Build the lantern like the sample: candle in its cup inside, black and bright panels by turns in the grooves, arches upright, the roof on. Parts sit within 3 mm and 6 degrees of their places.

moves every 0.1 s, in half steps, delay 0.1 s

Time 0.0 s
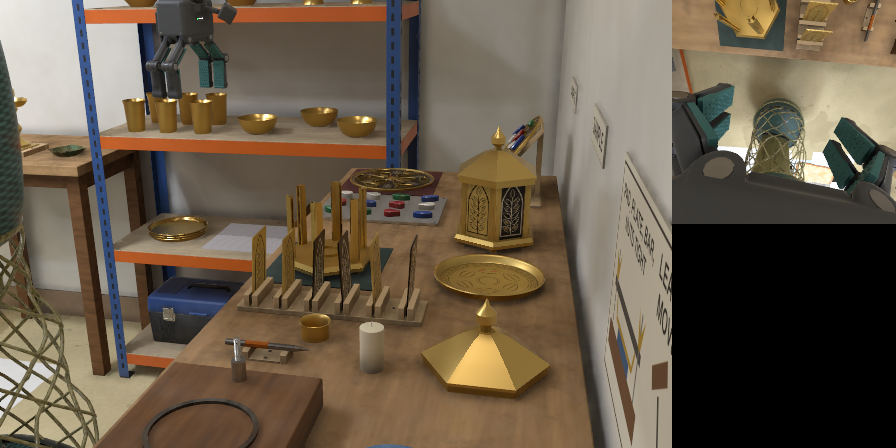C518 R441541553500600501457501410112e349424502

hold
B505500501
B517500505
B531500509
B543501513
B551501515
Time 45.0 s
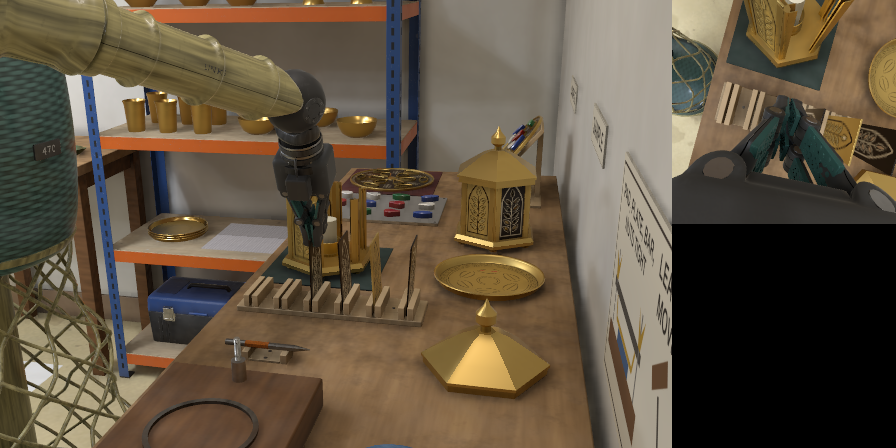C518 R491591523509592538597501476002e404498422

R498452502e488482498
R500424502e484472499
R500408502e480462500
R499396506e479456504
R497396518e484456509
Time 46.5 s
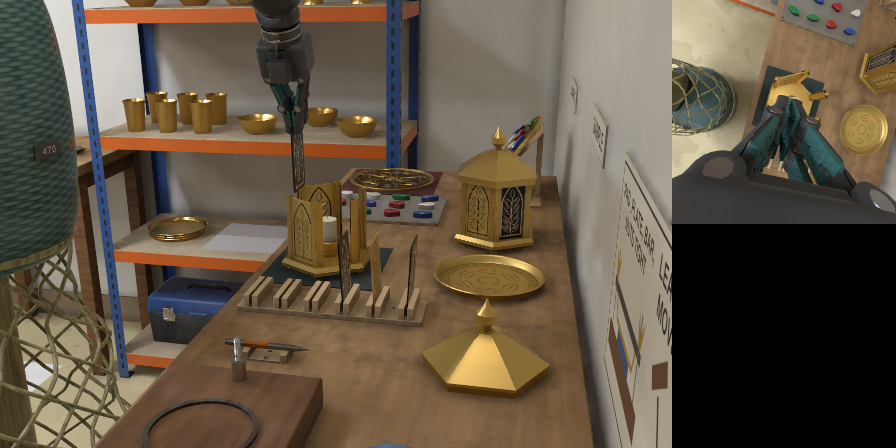C518 R483554564509592537597500476002e412472445

R491508537e516494525
R494510521
R498506510
hold
hold
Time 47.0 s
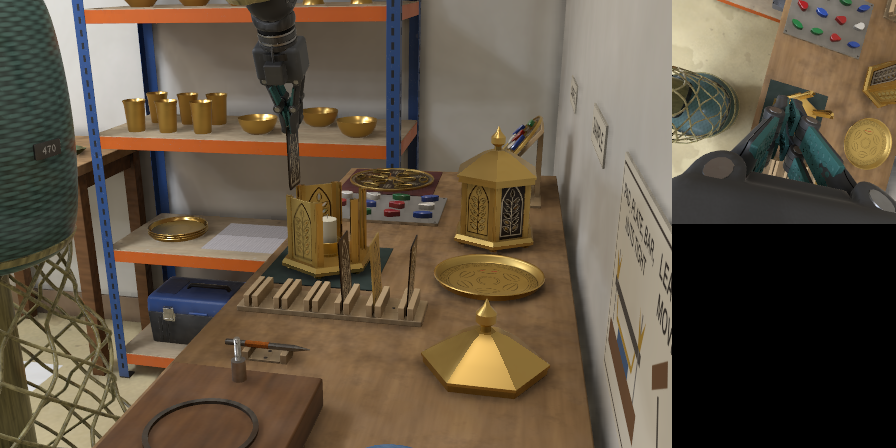C518 R480556574509592538597500476002e416470452

hold
R498504498502502502500
R498508498504502503500
R500512498
R500516500
R500524502
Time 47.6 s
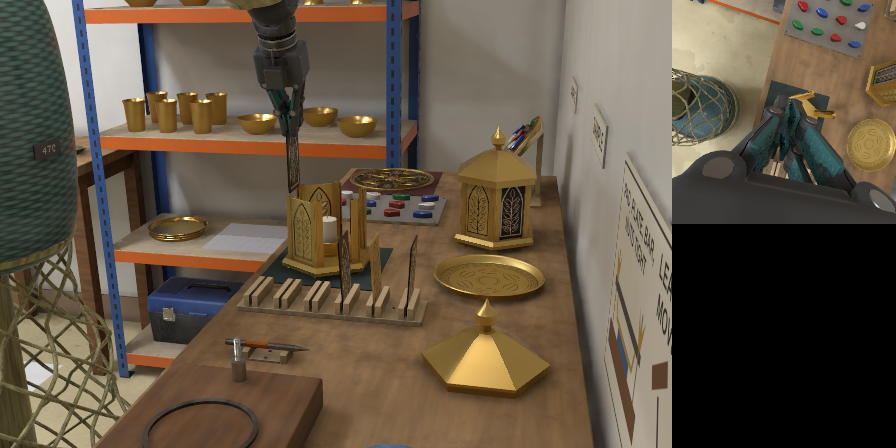C518 R480557573508592539597502475002e416471451

R500534502
R500544500e512518502
R500552500e516522503
R500556500e517522505
R500558500e517520505
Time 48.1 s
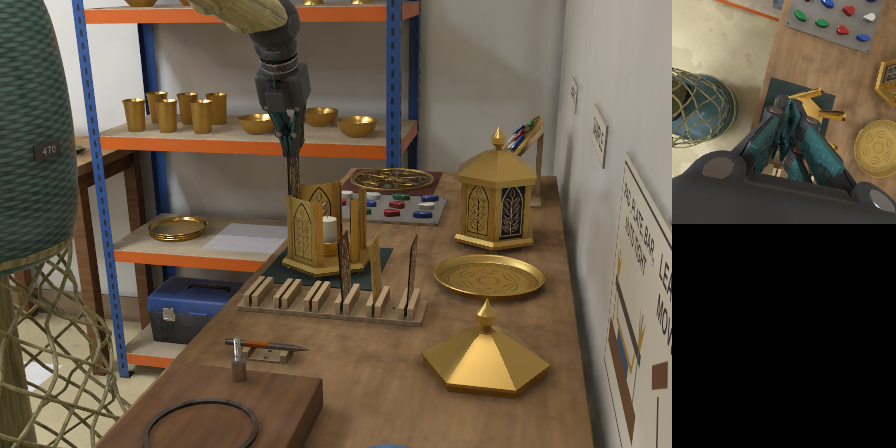C518 R480568573508592539597502475002e419475452

R498560500500502500500e517522507
R500556500e517520509
R500548500e515516509
R502538500
R502526500
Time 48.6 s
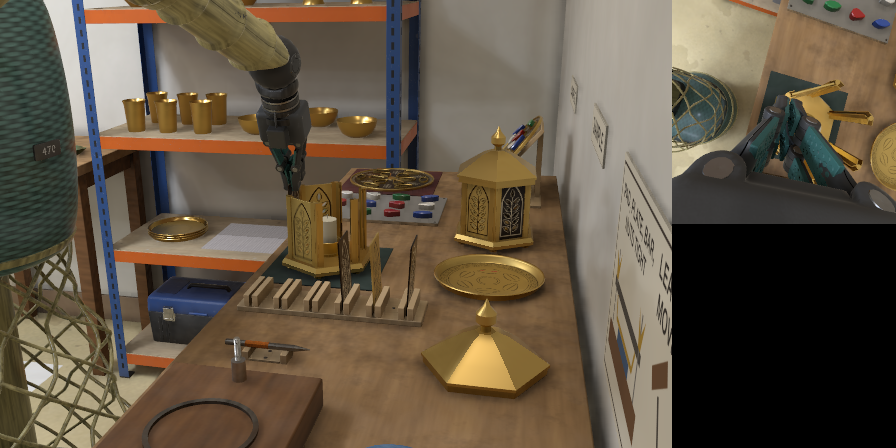C518 R480583573509592539597502475002e424481453

R502514500
hold
R502500500
hold
hold
R502500500500500500524
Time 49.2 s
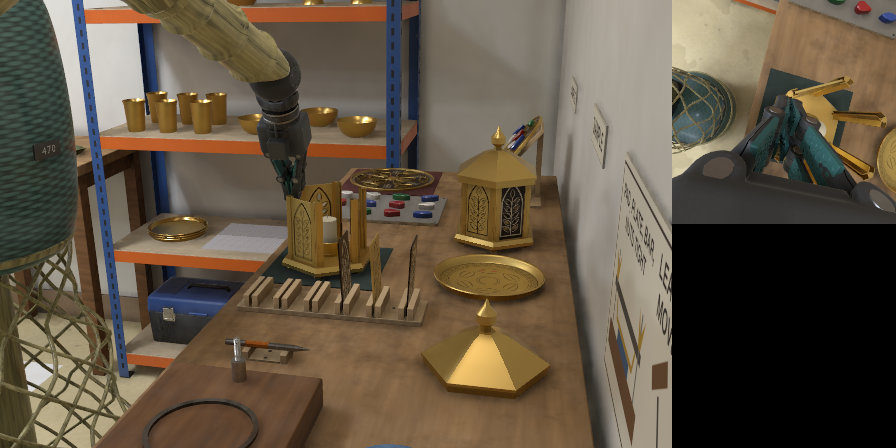C518 R480587574509592539597502475002e425482454

hold
R500502500
hold
R500488498
R503472492
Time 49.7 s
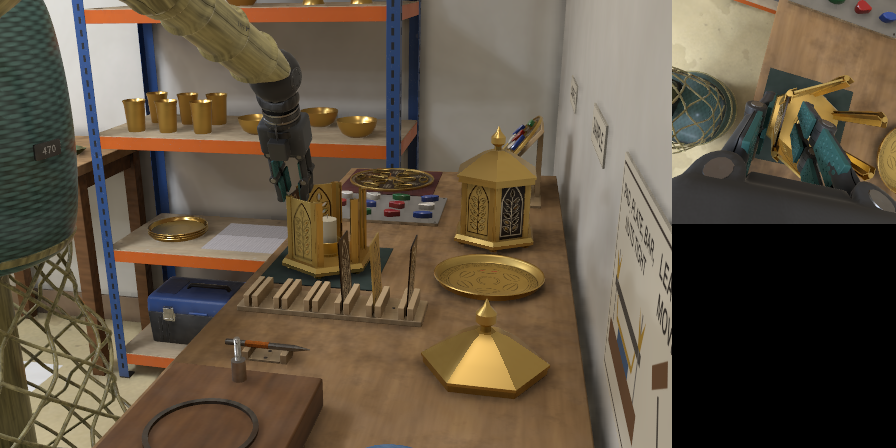C518 R480587574508592539597502475030e425482454

R513462474
R523464447e473508457
R532474424e469520444
R536488411e470528442
R540496410498498500500e471528446
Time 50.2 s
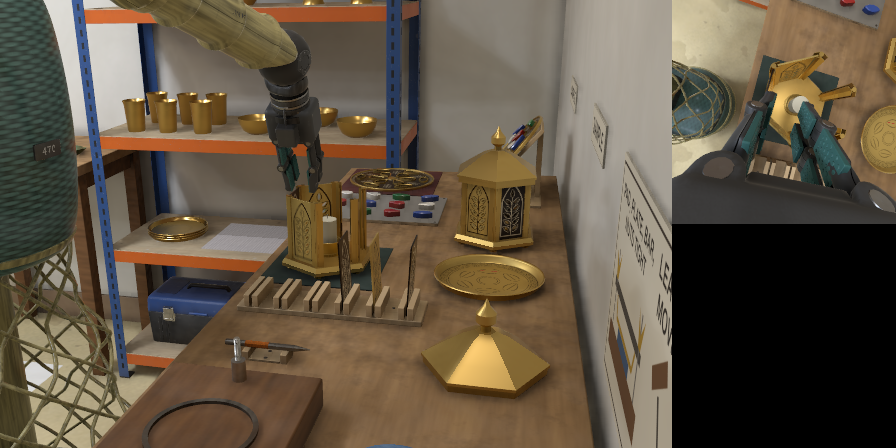C518 R486579560509592539597502475030e419483446

R540500410e472530450
R540500410e473528455
R539500407498498500500e473526457
R538502411498498498500e476524463
R537508415e479526468
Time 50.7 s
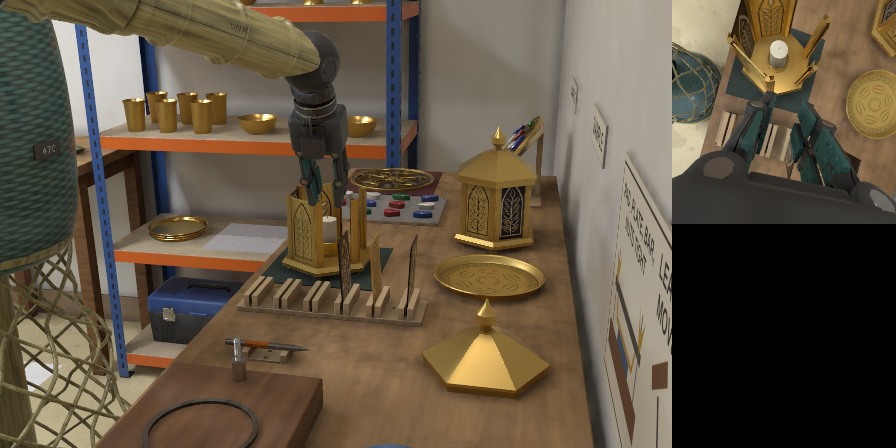C518 R497579535508592538597501477030e412491432

R531514428e486526475
R523520447
R516524468
R507522485
R503516496
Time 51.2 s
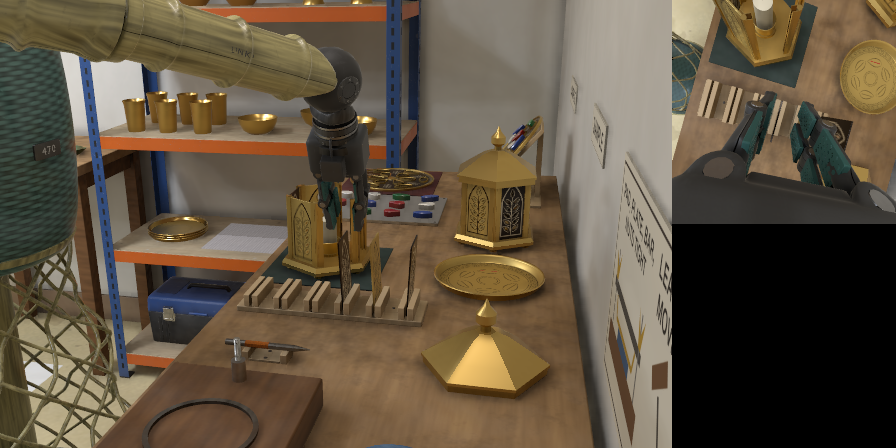C518 R504584520509592538597500477030e408497426

hold
hold
hold
hold
R500512500
R500524500
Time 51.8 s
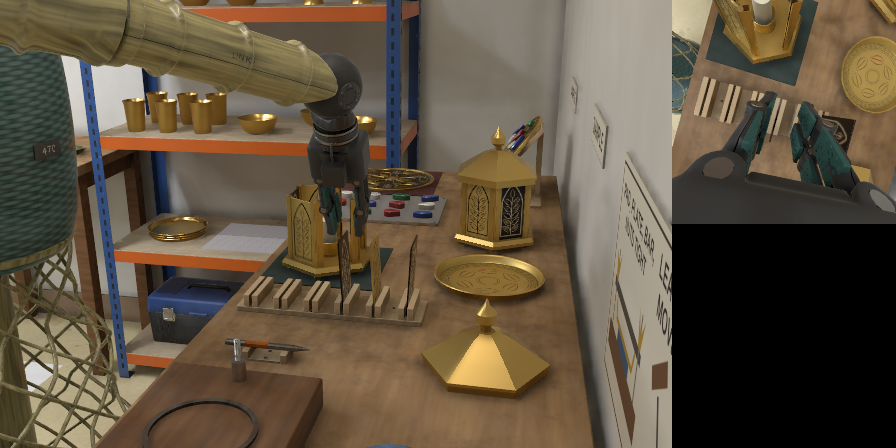C518 R504585520509592538597500477030e409498426

R500526500
R500520500
R500512500
hold
hold
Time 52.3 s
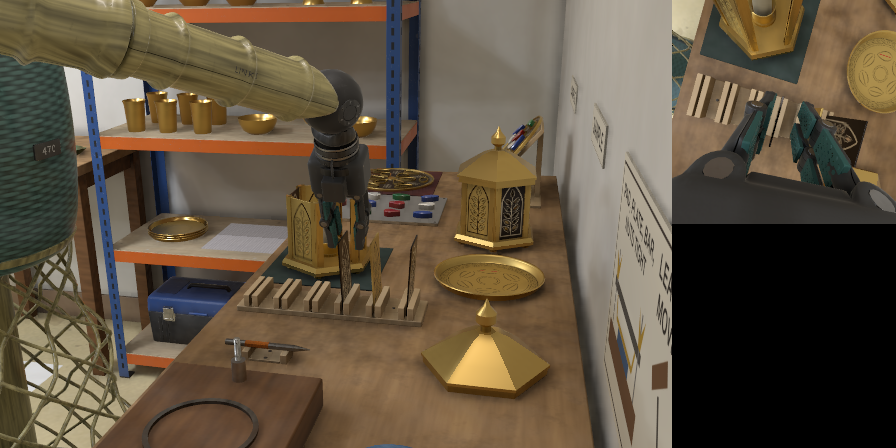C518 R504591520509592538597500477030e410500426

R500498500498500500470
hold
hold
hold
hold
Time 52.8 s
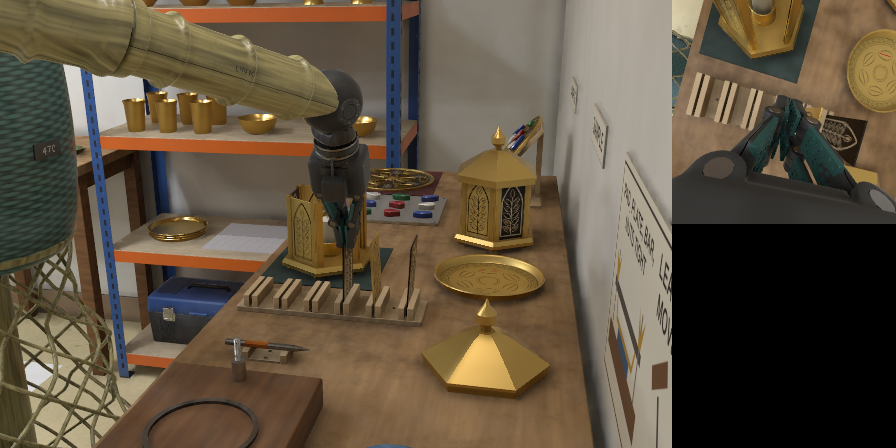C518 R504590520509592537597500477002e410500426

hold
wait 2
R500480502e493498495
R500454502
R500426500
R500408502e484464501
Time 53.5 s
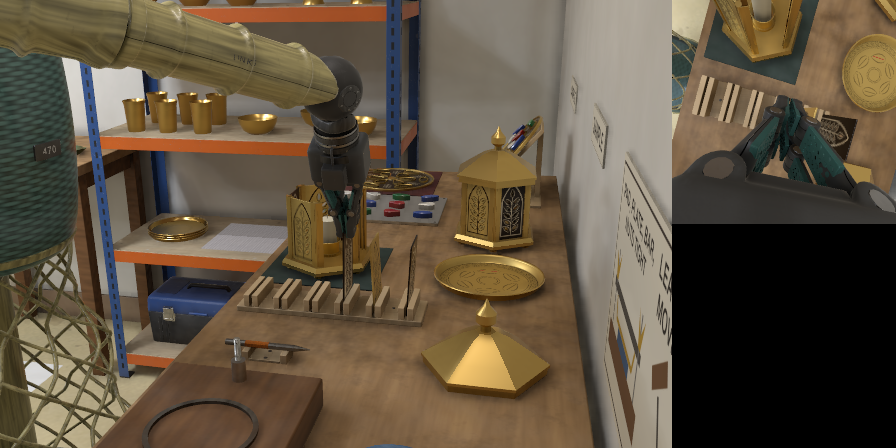C518 R504584520509592537597500477002e409498426

R499398508500490500500
R500400514502480500500
R501414527502472502500
R501434539500466502500e526492527
R503452553500464500500e537500533
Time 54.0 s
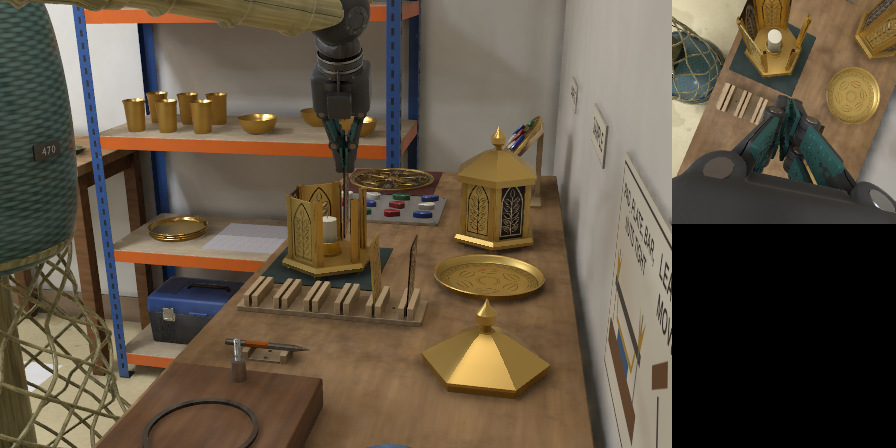C518 R504559524503592539600500492002e407490428

R503466563500464500500e542504540
R502482569500464500500
R501492573500464500500
R503496574500464500500
R504498572500464500500e550514553
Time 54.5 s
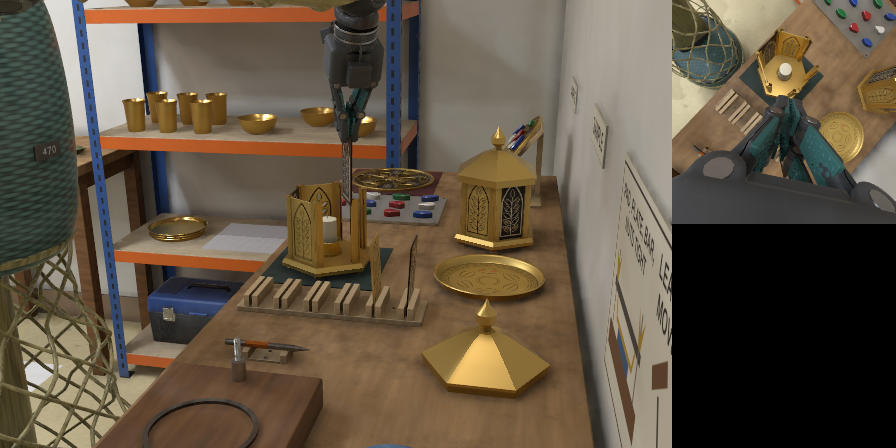C518 R504553541490592537596500526002e418490440

R504500572500464500500e549518555
R502500571500464500500
R501500573502464500500
R501500573500466500500
R503500578500466500500e544514573
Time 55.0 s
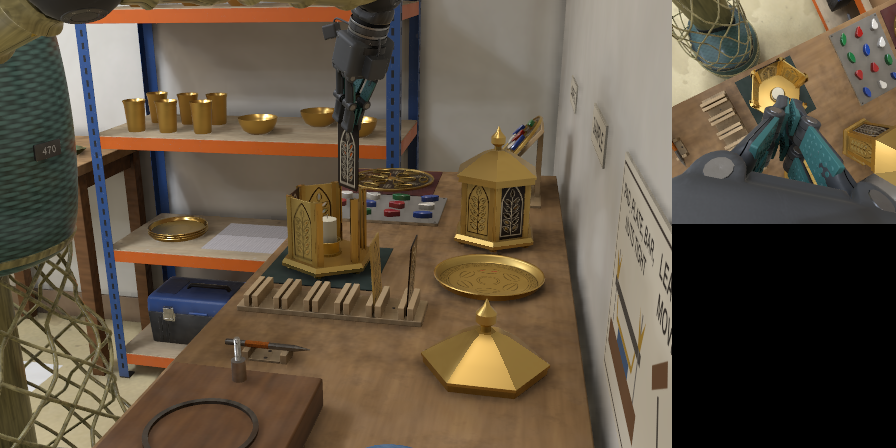C518 R505553561477592532582500557002e431493456

R504500582500470500500e542514574
R504504572500480500500e532510562
R502504557500490498500e522506547
R502508537
R500510520
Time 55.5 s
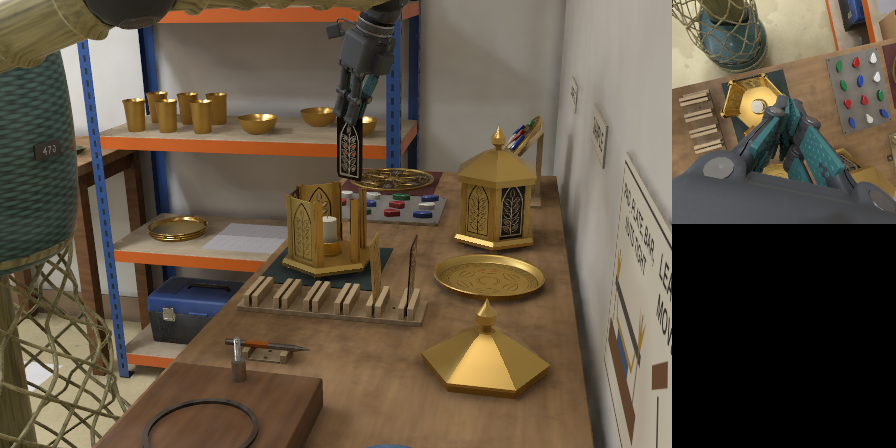C518 R506554579472592526569500572002e441496474

R501506508
R499500504
hold
hold
R498504498502500500500
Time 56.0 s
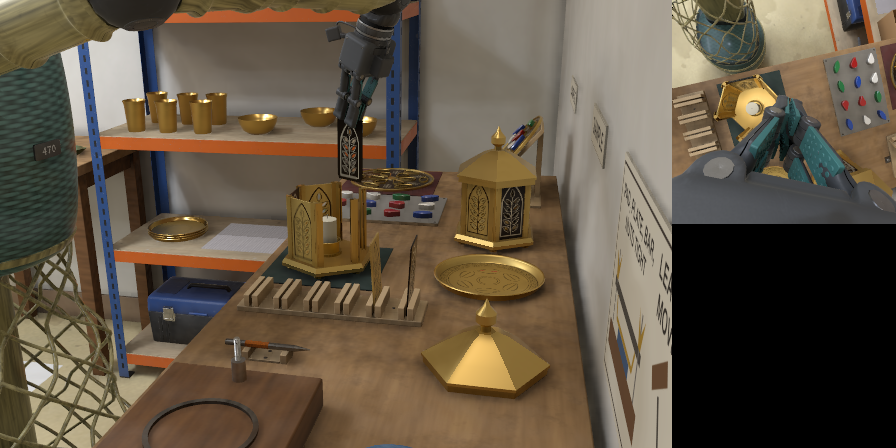C518 R506555581472592527569500572002e442497476

R499508496504498499500
R499512496
R498516498
R500526502
R500534502
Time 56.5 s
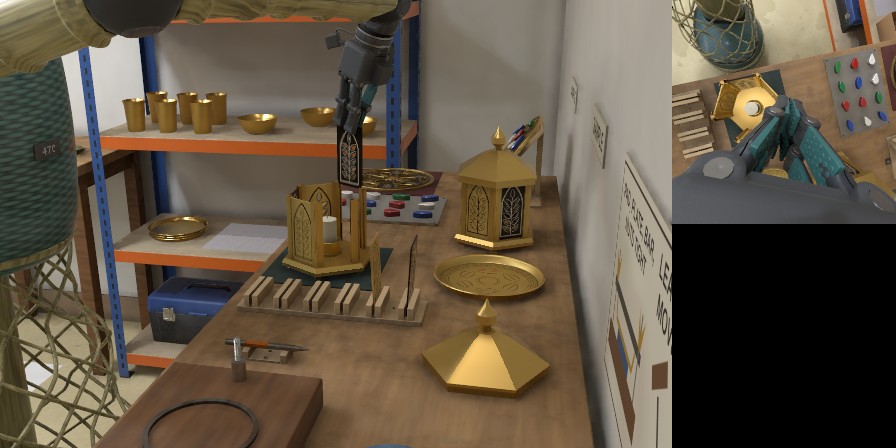C518 R505559580473592528569498573002e442499474

R500544500
R500552498e507530495
R500558500e509534497
R500558500e508530499
R500558502e506528499
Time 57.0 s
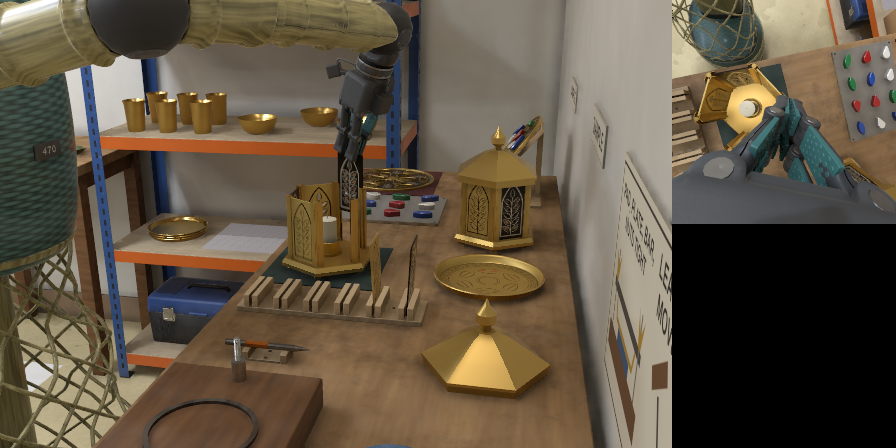C518 R506573581473592528569498573002e443505473

R500554500e506528499
R500546500e506524501
R500538502e504518501
R500524502e504510503
R500514502e502508500
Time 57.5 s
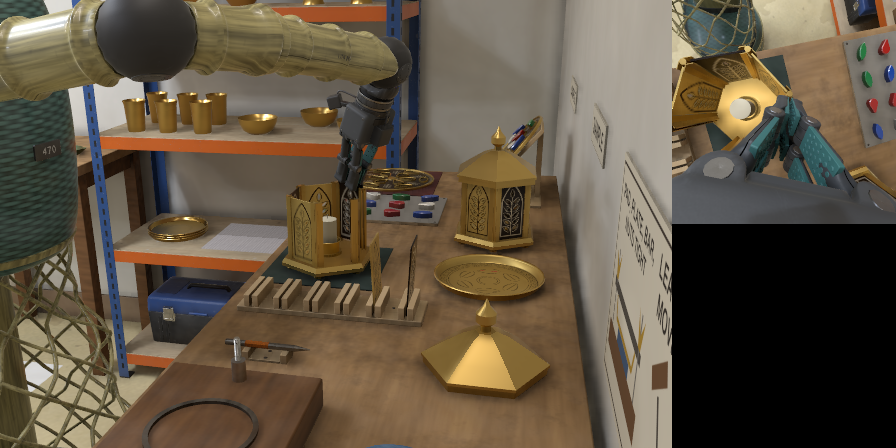C518 R506585581473592528569498572002e445512473

hold
R500502500500500500500
hold
hold
R500500502500500500524
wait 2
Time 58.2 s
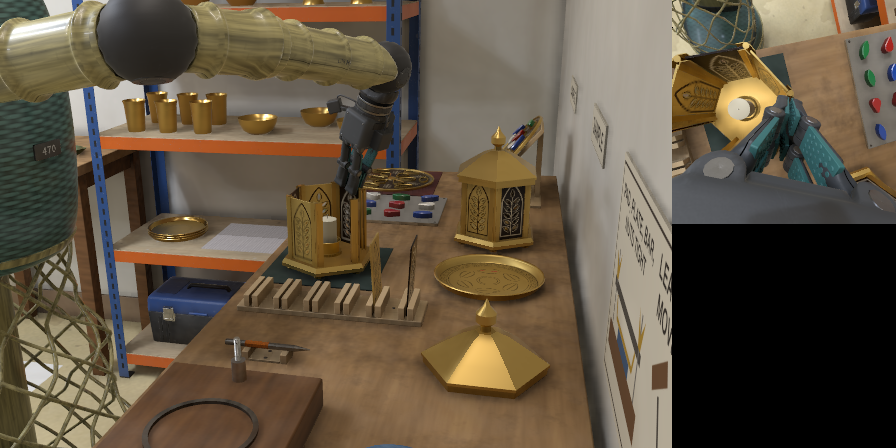C518 R506587581473592528569498572004e445513473

R500500500
hold
hold
R501490496
R502472490
R503462470500506500500
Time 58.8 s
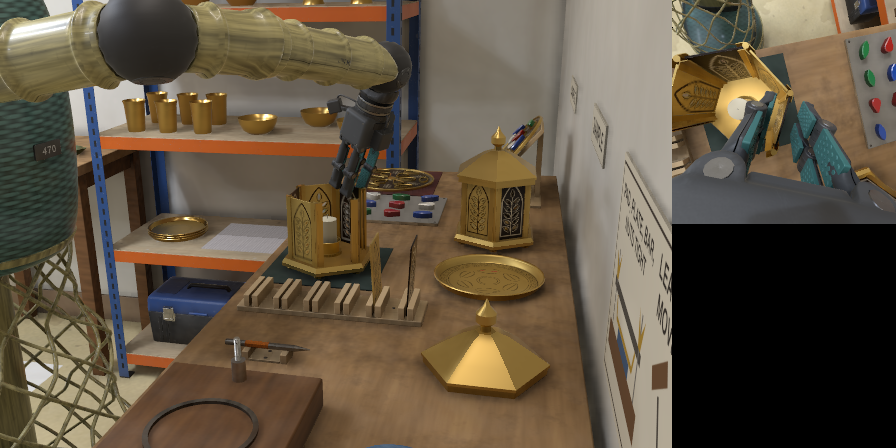C518 R506586581473592528569498572030e445513473

R508466441500514500500e478484453
R511476427500524500500e470484440
R510490429500530500500e468488440
R509496437500534500500e468490442
R508498441500536502500
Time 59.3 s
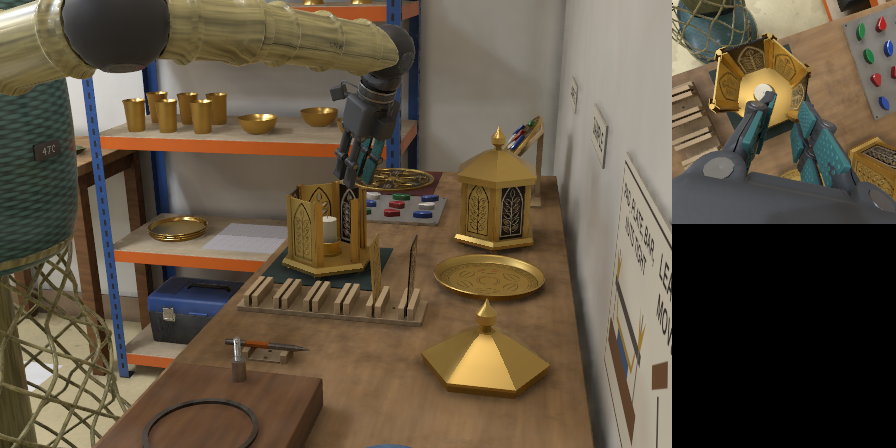C518 R508579566478592532580498560030e439508461

R508498441500536502500
R508500441500536500500
R510500441500536500500
R508500441498534500500e467492456
R508500441498534500500e467492458
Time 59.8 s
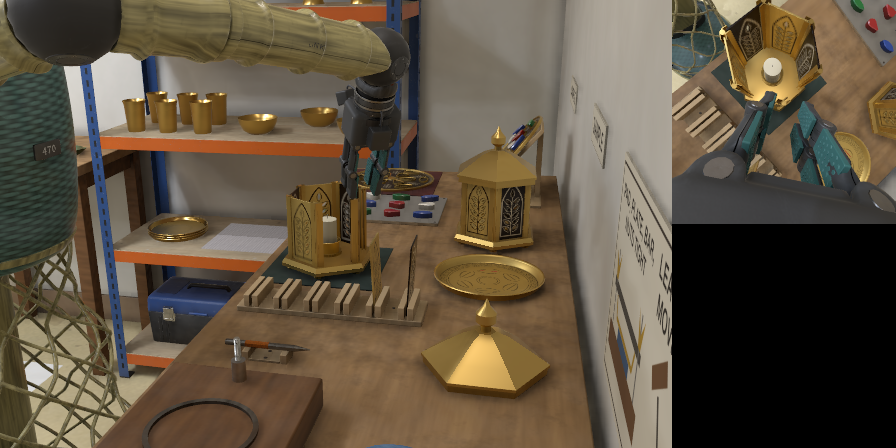C518 R511579550489592538595499530030e430504448

R510498441500536500500
R511498439500536500500
R508500441500536502500
R509502439500534500500
R510506431500534500500
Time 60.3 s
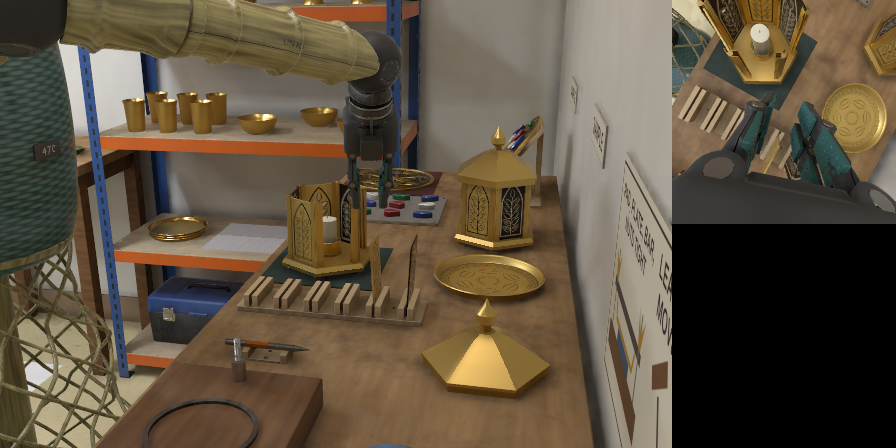C518 R513579533501592539600500497030e421500437

R509512435500526500500e471496470
R507518446498516500500e482510477
R507524463
R503522480500502500500
R501516494
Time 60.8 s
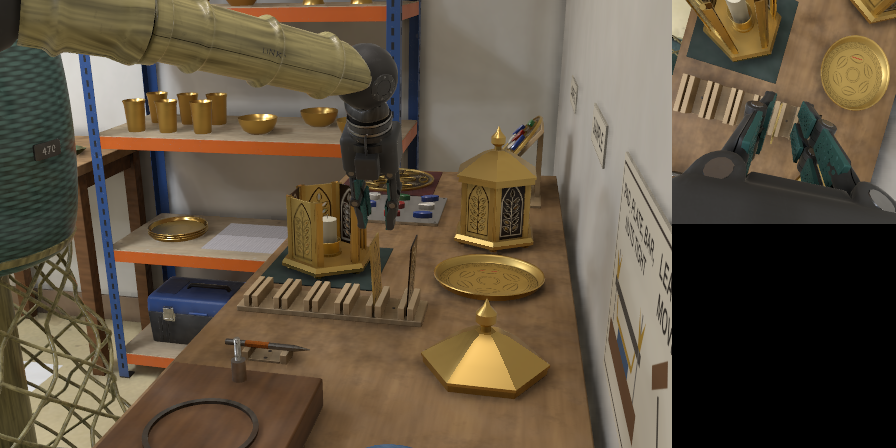C518 R516583518509592538597500477030e414500430

hold
hold
R500500500
hold
R500506500
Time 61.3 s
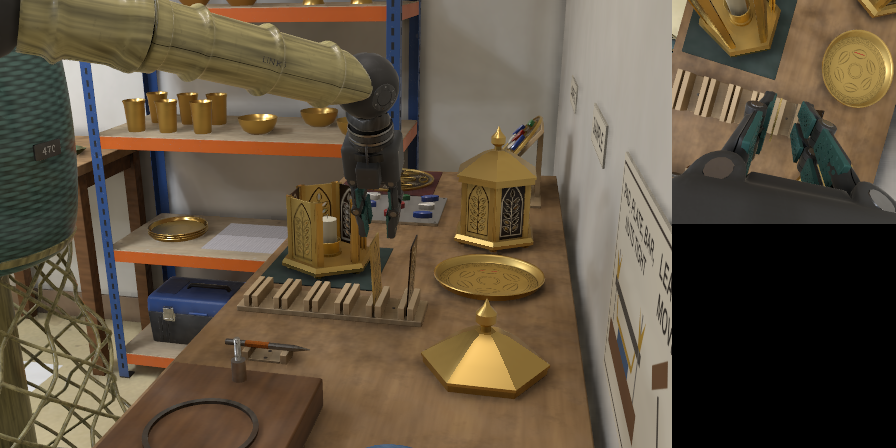C518 R516585517509592538597500477030e414501430

R500518500498502502500
R500526500
R500524502
R500516502
R500506500
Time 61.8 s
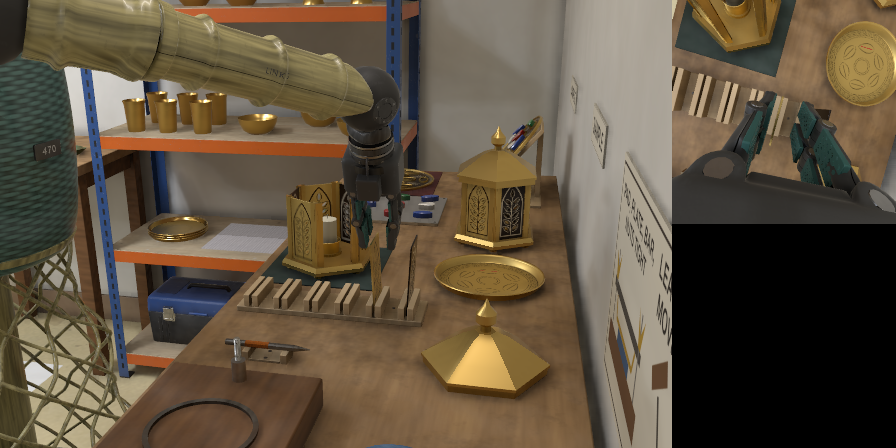C518 R516590517509592537597500476030e415502430

hold
R500500500500500500470
hold
hold
hold
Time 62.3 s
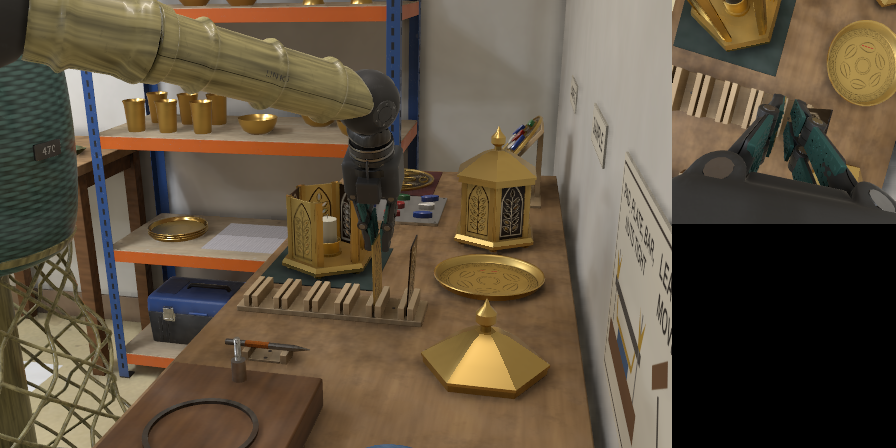C518 R516591517509592537597500476002e415503430

hold
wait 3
R500478502
R500454502e490484496
R500426502
R498410502
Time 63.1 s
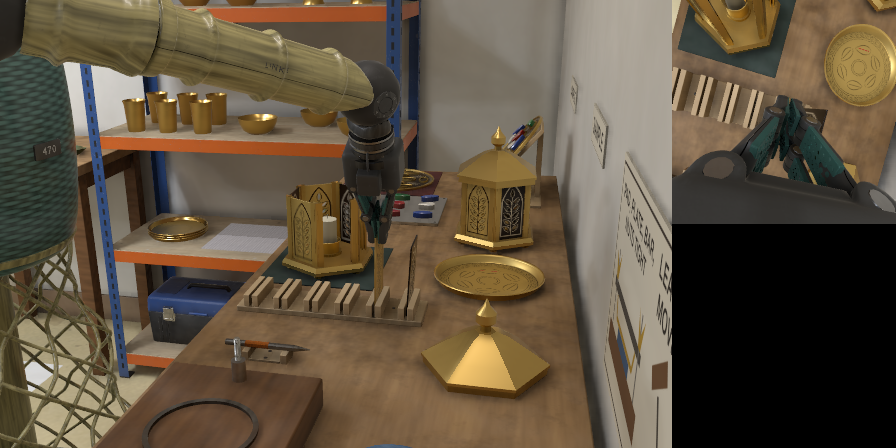C518 R516586517509592537597500476002e415501430

R499400506e483456503
R497400516e488460508
R498408536
R495422562
R491450584
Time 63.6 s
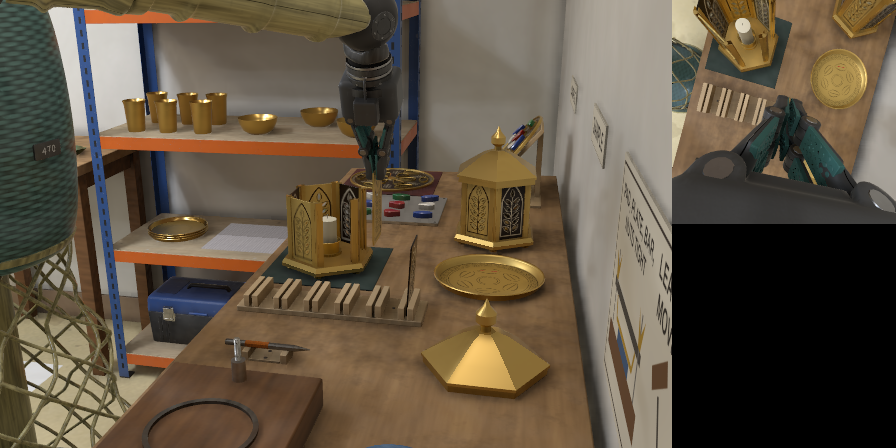C518 R516561520509592537597500476002e412489433

R489472598e525474543
R488490602e529482546
R488498602e531482552
R488500602e531482554
R489500596500500498500e529484552
